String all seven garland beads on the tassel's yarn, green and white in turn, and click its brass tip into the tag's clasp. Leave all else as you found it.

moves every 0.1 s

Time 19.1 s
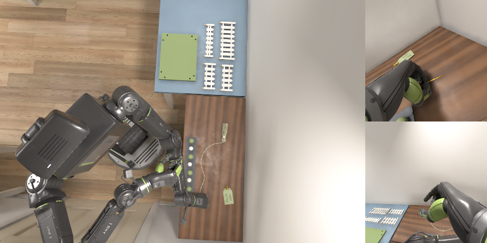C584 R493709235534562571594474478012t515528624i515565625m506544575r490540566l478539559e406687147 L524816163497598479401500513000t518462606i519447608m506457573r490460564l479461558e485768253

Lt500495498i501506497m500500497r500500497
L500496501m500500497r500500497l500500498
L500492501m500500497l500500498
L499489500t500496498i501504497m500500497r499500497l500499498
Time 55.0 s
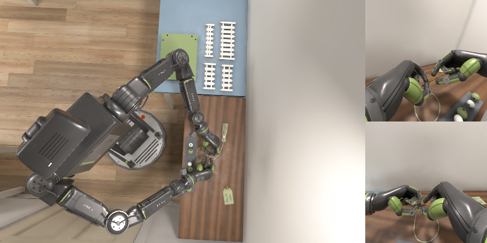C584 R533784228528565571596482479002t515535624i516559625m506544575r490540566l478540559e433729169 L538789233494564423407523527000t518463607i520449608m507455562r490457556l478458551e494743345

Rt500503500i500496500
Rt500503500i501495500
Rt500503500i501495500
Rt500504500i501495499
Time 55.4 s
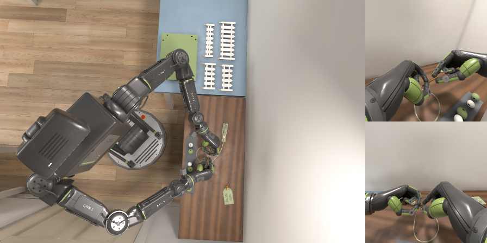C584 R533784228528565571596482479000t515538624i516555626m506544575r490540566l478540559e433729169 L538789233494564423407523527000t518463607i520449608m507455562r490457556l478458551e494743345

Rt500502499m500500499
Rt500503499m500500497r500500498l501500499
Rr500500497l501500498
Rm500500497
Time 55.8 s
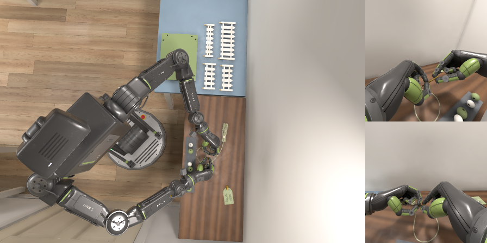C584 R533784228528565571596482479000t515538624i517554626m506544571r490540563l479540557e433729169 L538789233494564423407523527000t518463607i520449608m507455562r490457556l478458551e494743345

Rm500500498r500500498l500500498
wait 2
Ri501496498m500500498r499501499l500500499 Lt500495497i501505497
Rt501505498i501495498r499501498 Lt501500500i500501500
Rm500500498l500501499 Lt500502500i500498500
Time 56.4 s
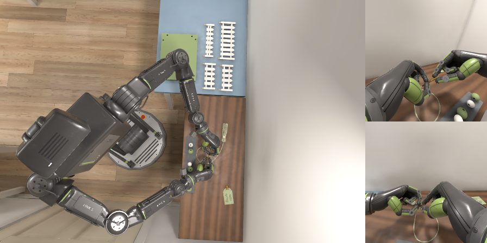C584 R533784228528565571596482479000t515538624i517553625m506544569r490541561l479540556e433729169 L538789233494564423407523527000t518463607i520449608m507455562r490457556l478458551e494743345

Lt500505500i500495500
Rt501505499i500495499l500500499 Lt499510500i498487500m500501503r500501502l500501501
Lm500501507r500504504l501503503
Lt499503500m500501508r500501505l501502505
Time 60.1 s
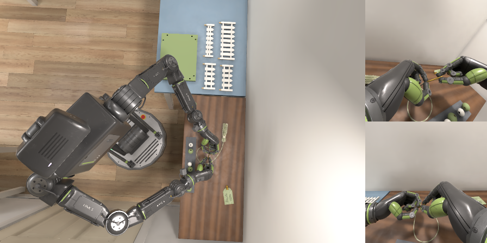C584 R533784228528565571596482479000t515538624i516554626m507544568r490541560l478540554e433729169 L538792233491542410402513515000t518462604i520448606m507457571r490460563l479461557e481759344

Lm500500497r500500497
Lm500500497r500500497l500499498
Lt501492496i500508495m500500497r500500497l500500498
Lt500493497i499507496m500500497l500500498
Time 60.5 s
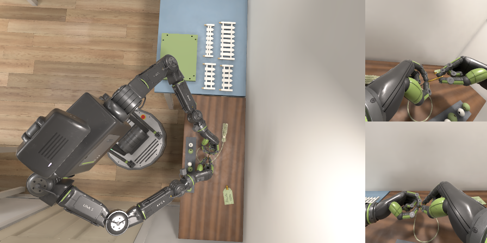C584 R533784228528565571596482479000t515538624i516554626m507544568r490541560l478540554e433729169 L538792233491542410402512515000t518461605i520448607m507457568r490460560l479460554e481759344

Lt501493497m500500497r500499497l500499498
Lm500500497l500499498
Lm500499498
Lm500499498r499499499l500499499
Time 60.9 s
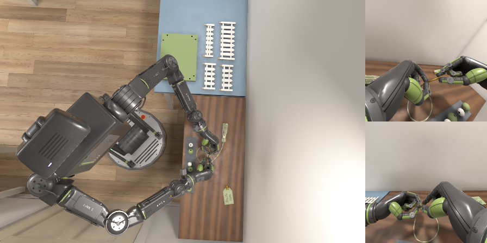C584 R533784228528565571596482479000t515538624i516554626m507544568r490541560l478540554e433729169 L538792233491542410402513515000t518462606i519449608m507456563r490459557l479459552e481759344

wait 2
Rt500502499i500497499 Lt501492496i502508495m500499500r500499499
Rt500499500i500499500 L499498500
Rt500498500i500502500 Lr500499499
Rt500496500i499504500 Lt501491495
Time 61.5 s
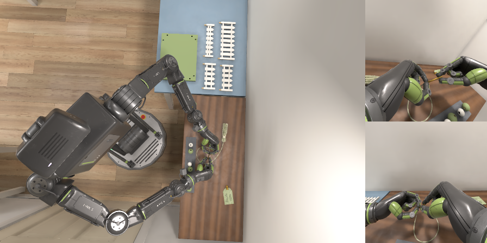C584 R533784228528565571596482479000t515537624i516555626m507544568r490541560l478540554e433729169 L538792233491542410402513515000t518462606i519449608m507455563r490458556l478459551e481759344

Rt500490500i499512499m500500502r500500501l500500501
Rt500481500i499523499m500499503r500500502l500500502
Rt500485500i499517499m500499504r500500503l500500503
Ri500509500m500499503
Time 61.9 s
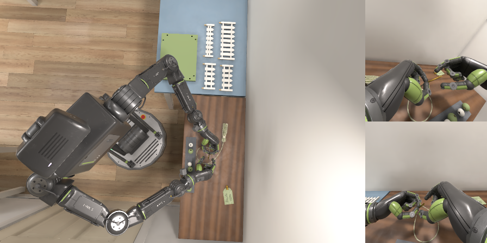C584 R533784228528565571596482479023t515521624i515574625m507543571r490541562l478540556e433729169 L538792233491542410402513515000t518462606i519449608m507455563r490457556l478459551e481759344

Rm500501503r500500502
Rr500500502l501500501
Rl501500501
hold
Rr500499501l500499501
hold
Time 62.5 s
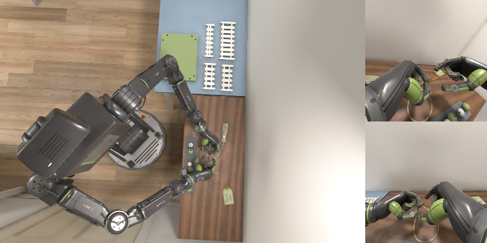C584 R533784228528565571596482479027t515518624i515575625m507544574r490541565l478540559e433729169 L538792233491542410402513515000t518462606i519449608m507455563r490457556l478459551e481759344

R495496502499500500500 L504498503502501498500
R490491504496501501500l501500501 L514496509504503497500
R488493514491501502500 L525490512506506495500
R486502530487501503500e507496509 L532482512508507493500
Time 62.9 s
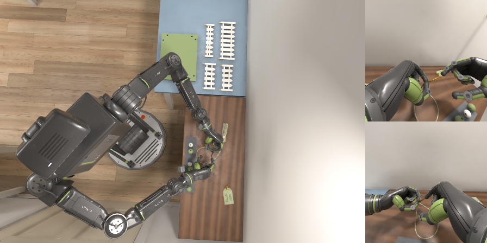C584 R530782231528570566596482479027t515518624i515576625m507544574r490540566l479539560e432726167 L544790237489547413403516521000t517462606i519448608m507455563r490457556l478459551e487752345

R485509541484502503500e509509517 L533478511509507493500
R484511546484502504500e511516524 L530479509508507493500t504489494i502509494
R486509541485502503500e510520527 L520486507506505495500
R487508535486501503500e508520528 L507492504
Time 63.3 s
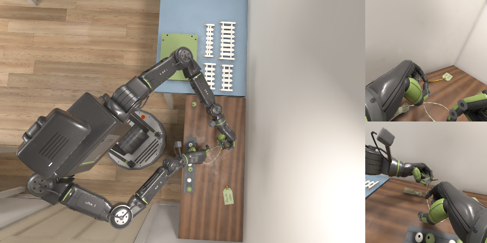C584 R525787248525585547596482481027t515518624i515576625m507544574r490540566l479539560e436732176 L557783241486558420408522532000t516462606i519449608m507455563r490457556l478459551e499736344

R490506525490501502500e506515523 L500497501
R495502511e503507512
L498499499
hold
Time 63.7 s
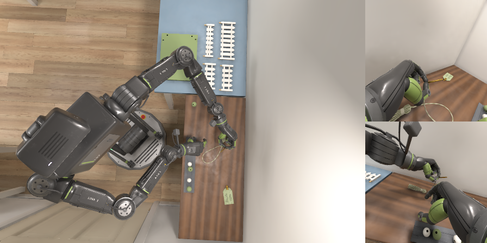C584 R522789255524589539597482481027t515518624i515575625m507544574r490540566l479539560e437736182 L557783241486558420408522532000t516462606i519449608m507455563r490457556l478459551e499735344

hold
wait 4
L498498500
hold
hold
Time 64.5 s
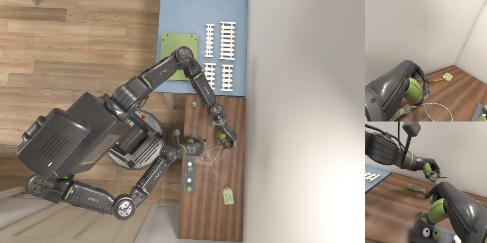C584 R522789254524589539597482481027t515518624i515576625m507544574r490540566l479539560e437736182 L557783241486558420408522532000t516462606i519449608m507455563r490457556l478459551e499735344

B500500501
B497503510
B493509527
B488515544
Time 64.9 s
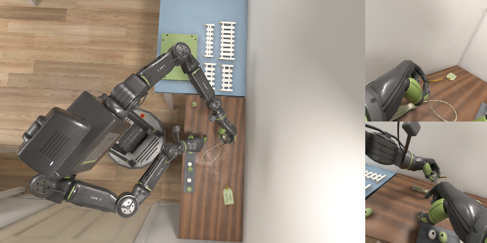C584 R523789263522589541597482487027t515518624i515576625m507544574r490540566l479539560e440736185 L558783251490559420406522528000t516462606i519449608m507455563r490457556l478459551e496735350

B484519555
B482520560
B483520558
B486517550
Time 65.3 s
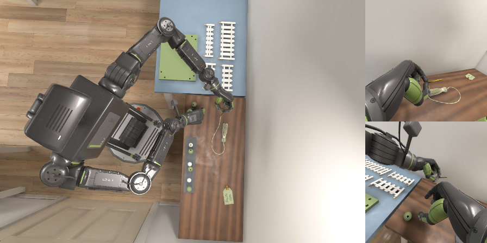C584 R520789299514589543598482504027t515518624i515575625m507544574r490540566l479539560e453736205 L557783293505558419403522510000t516462606i519449608m507455563r490457556l478459551e479735377

B490511536
B495505518
hold
hold
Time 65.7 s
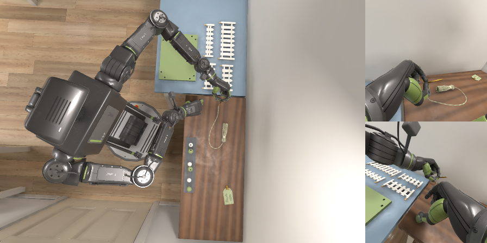C584 R518789306512589544598482509027t515518624i515576625m507544574r490540566l479539560e457736212 L555782303509558419403523506000t516462606i519449608m507455563r490457556l478459551e471735386

hold
hold
hold
Lt504490495
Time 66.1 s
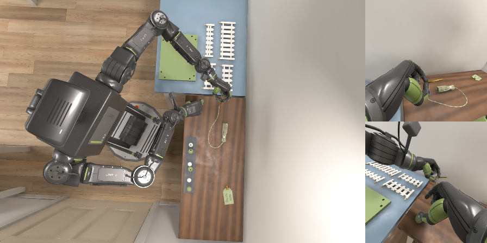C584 R518789306512589544598482509027t515518624i515576625m507544574r490540566l479539560e457736213 L555783303509558419403522506000t516462606i519449608m507455563r490457556l478459551e471735386

hold
hold
hold
hold
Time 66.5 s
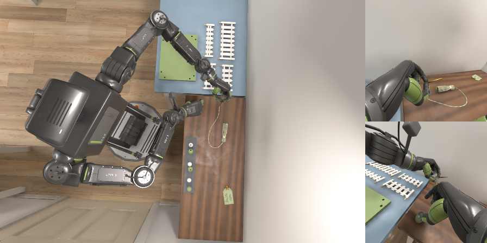C584 R518789306512589544598482509027t515518624i515576625m507544574r490540566l479539560e457736213 L555783303509558419403522506000t517462606i519449608m507455563r490457556l478459551e471735386

hold
hold
R498501500
R498510499e496513504
R498521498e491525505
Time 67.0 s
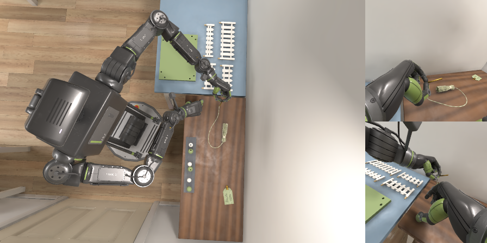C584 R518792306512589544598482509027t515518624i515576625m507544574r490540566l479539560e456739213 L555783303509558419403522506000t517462606i519449608m507455563r490457556l478459551e471735386

R498527498e487532506
R498528498e485534509
R498526499499501500500e484531510
R498522499e487524510
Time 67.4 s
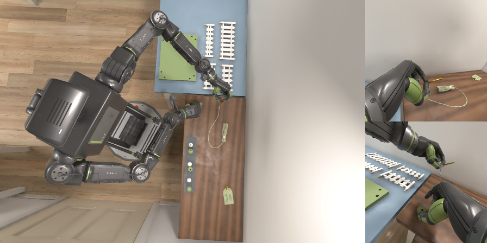C584 R518805306512589544598483508027t515518624i515576625m507544574r490540566l479539560e450752216 L555783303509558419403522506000t517462606i519449608m507455563r490457556l478459551e471735386

R498513499e493513507
Re498504503
hold
hold
hold
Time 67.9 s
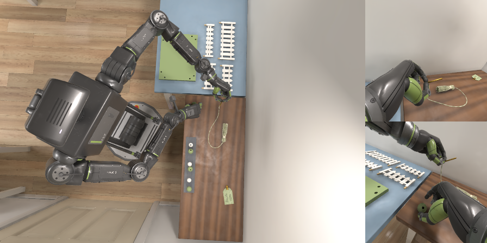C584 R518807305512589544598483508027t515518624i515575625m507544574r490540566l479539560e448756217 L555783303509558419403522506000t517462606i519449608m507455563r490457556l478459551e471735386

R499503500t500505500i500495500
R499507501e495507507
R499508501t500505500i500495500e493510508
R499506500t500504500i500495500e494508506
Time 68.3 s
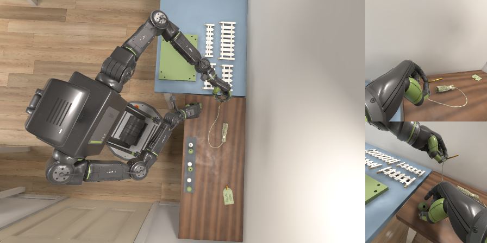C584 R518810306512589544598483508020t515523624i515571626m507544574r490540566l479539560e446759219 L555783303509558419403522506000t517462606i519449608m507455563r490457556l478459551e471735386

R499504499t500504500i500495500
Rt500504500i500495500
Rt500499500i500499500 Lt505489494i502508495
Rt500504499i500495499l500500499
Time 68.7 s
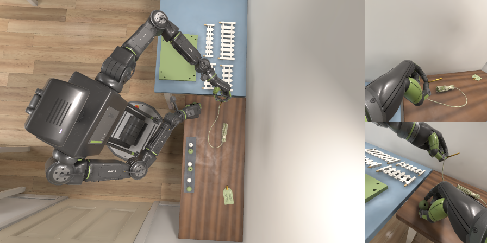C584 R518811306512589544598483508016t515525625i515567626m507544574r490540566l479539560e445760219 L555783303509558419403522506000t518462606i519449608m507455563r490457556l478459551e471735386

Rt500507498i501492498m500500497r500500497l500500497
Rl501500497
Rt501507499i501492498m500500497r500500497 Lt500490494
Rm500500497r500500497l501501498
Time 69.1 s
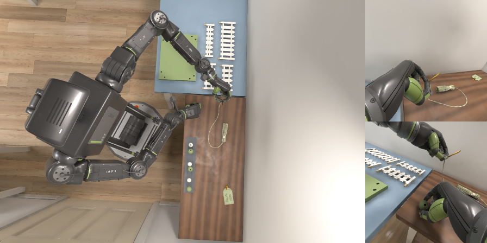C584 R518811306512589544598483508014t515526624i515566625m507544571r490540563l479539557e445760219 L555783303509558419403522506000t520462607i519449608m507455563r490457556l478459551e471735386

Rm500500497l500500498
Rm500500497r500500497l500500498
Rm500500497l500500498
R499497499
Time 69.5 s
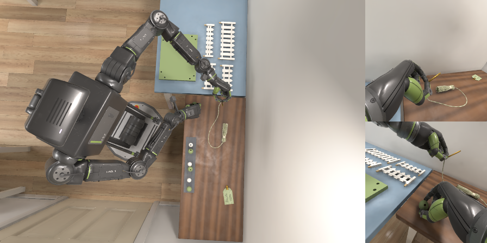C584 R518811306512589544598483508015t515526624i515566625m507544567r490540560l479540554e445760219 L555783303509558419403522506000t520462607i519449608m507455563r490457556l478459551e471735386

R498489499m500500497r500501498l500501498
R499478499
R501471496502499500500
R504469491505499501500r500502499l500501499
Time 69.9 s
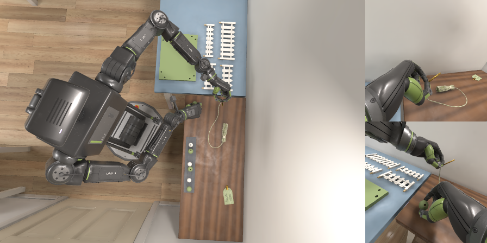C584 R518802305512588546598483508015t515526624i515566625m507544564r490541558l478541552e447757216 L555783303509558419403522506000t520462607i519449608m507455563r490457556l478459551e471735386

R510470480509498502500
R515471470514497504500e506481468
R518472465517497504500e506476466
R519472465517497504500e505474470 L498499499
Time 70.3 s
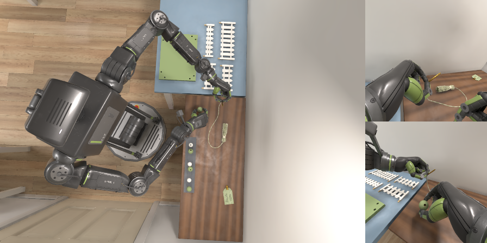C584 R526789292505577563599486509015t515526624i515566625m507544564r490542557l478541552e449750203 L555783303509558419403522506000t520462607i519449608m507455563r490457556l478459551e471735386

R516476469515497504500e504477477 L495500495t499490494
R512480476513498503500e503482484 L491501490
R511482479511498503500e501489490 L490502488
R513480476512498503500 L489503485
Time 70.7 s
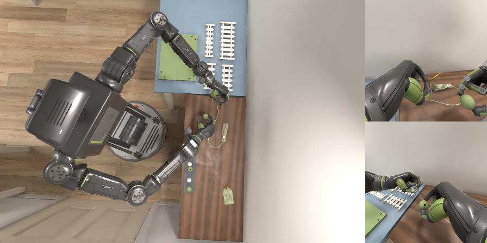C584 R532780282500564577599489510015t515526624i515566625m507544564r490542557l478541552e450742194 L552784299509558419403522505000t520462607i519449608m507455563r490457556l478459551e471737386

R516477471515498503500 L487504482
R514481476514497503500 L485504480
R511490488511497502500 L485504479
R506497499507499501500e504504515 L488503485
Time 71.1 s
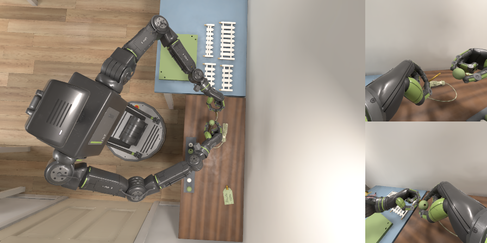C584 R539774274495548588599491511015t515526624i515566625m507544564r490542557l478541552e447749197 L547786290509558419403522506000t520462607i519449608m507455563r490457556l478459551e471741384

R502500502 L494501494
hold
R498499499
L498498499
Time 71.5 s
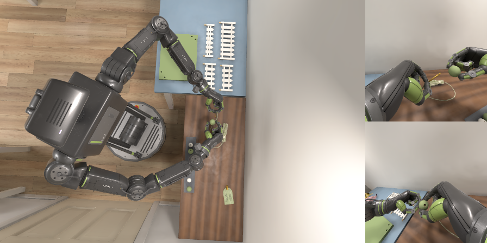C584 R539774274495547588599491511015t515526624i515566625m507544564r490542557l478541552e448748199 L546787289509558419403522506000t520462607i519449608m507455563r490457556l478459551e470742384

Lt498490494i502509494
hold
hold
L499497499502504496500
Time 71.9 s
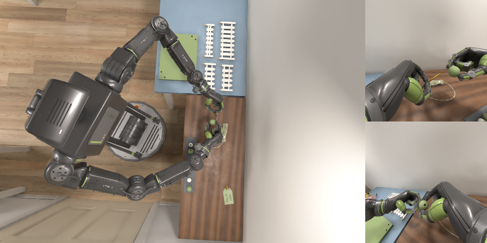C584 R539774274495547588599491510015t515526624i515566625m507544564r490542557l478541552e448748199 L546787289508559419403523507000t520462607i519449608m507455563r490457556l478459551e471742384

Rt500508498 L498496497505508492500
L498495496506510490500
L498495497506509491500
L498497498504505495500
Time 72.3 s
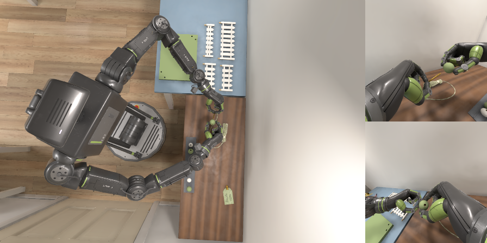C584 R539774274495547588599491511014t515526624i515566625m507544564r490542557l478541552e448748199 L546785288506564424408534521000t520462607i519449608m507455563r490457556l478459551e472740383

hold
hold
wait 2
L498495495499500500500
L497492490t497490494
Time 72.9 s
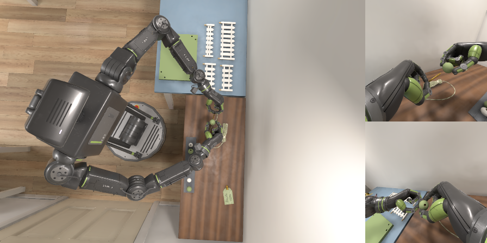C584 R539774274495547588599491511014t515526624i515566625m507544564r490542557l478541552e448748199 L546785287506564424409535522000t520462607i519449608m507455563r490457556l478459551e473740383

L496491489
L496491491
L496491491
L496492492
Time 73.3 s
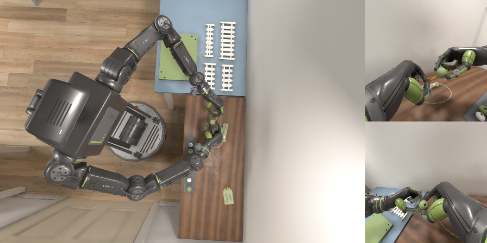C584 R539774274495547588599491511014t515526624i515566625m507544564r490542557l478541552e448748199 L544782282506564423409534522000t520462607i519449608m507455563r490457556l478459551e475738382

L496492491
L496492492
L497495495
hold
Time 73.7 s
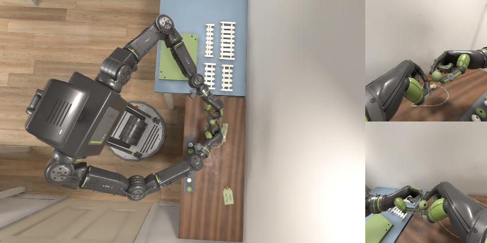C584 R539774274495547588599491510014t515526624i515566625m507544564r490542557l478541552e448748199 L543779279506564424409535522000t520462607i519449608m507455563r490457556l478459551e477736382

hold
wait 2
Rt501504499i500497499
Rt501500500i500499500
Rt500498500i500502500
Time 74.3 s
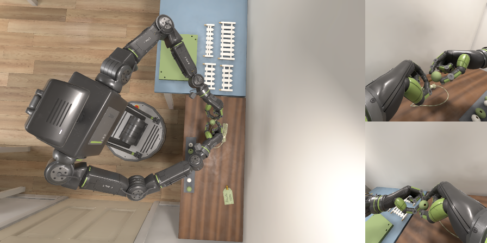C584 R539774274495547588599491511015t515525624i515567625m507544564r490542557l478541552e448748199 L543779279506564423409534522000t520462607i519449608m507455563r490457556l478459551e477736382

Rt500496500i501504500
Ri500504500
Ri500504500m500500502r500499502l500499501 Lt496490494i502510494
Rm500499506r500499504l500500503
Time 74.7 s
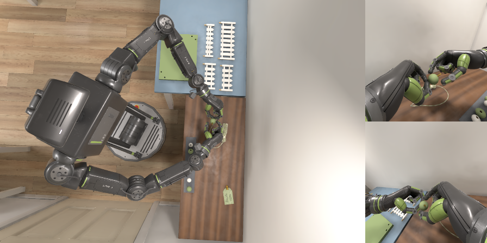C584 R539774274495547588599491511021t515522624i515571625m507544565r490542558l478541552e448748199 L543779279506564423409534522000t519462607i519449608m507455563r490457556l478459551e477736382

Rm500500506r500499504l500500504
Rm499500506l501499503
Rm499500504r500500502l500500503
R498497497m500500503r500500502l500500502e502496498
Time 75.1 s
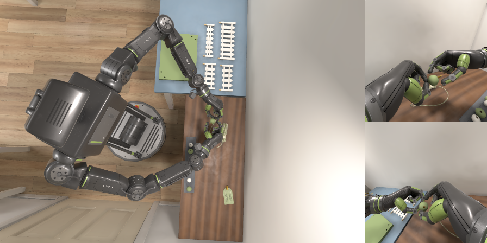C584 R539774274495547588599491511022t515522624i515573625m506543572r490541562l478540556e448748199 L543779279506564423409534522000t517462607i519448609m507455563r490457556l478459551e477736382

R498495494m500500502r500500502l500500502e502493495
R498493490r500500502
R498492489r500500502
R499492489 L498504499
